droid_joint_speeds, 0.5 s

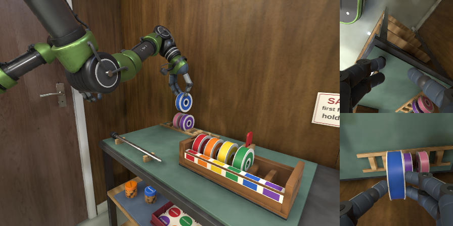R joints 1 26 92 -46 -109 -87, 641 -318 1068, 27 -9 -96, 31 95 0, 19, tips 0 -18 145, 12 18 146, -12 18 147. L joints -26 -1 124 -17 -79 -140, 486 31 1043, 14 -24 -96, 97 21 9, 30, tips 0 24 146, 12 -23 147, -12 -23 147. Torso joints 727. Base. Camera -22 -604 1155, 86 45 -24, 46 -89 1

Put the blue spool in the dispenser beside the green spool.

[0.42, -0.24, 0.40, 0.10, 0.10, -0.41, 0.97, 0.000, 0.000, 0.000, 0.000, 0.000, 0.000, 0.000, 0.000, 0.000, 0.00, 0.00, 0.00, 0.00, 0.00, 0.00, 0.76, 0.000, 0.000, 0.000, 0.000, 0.000, 0.000, 0.000, 0.000, 0.000, 0.000, 0.000, 0.000, 0.000]
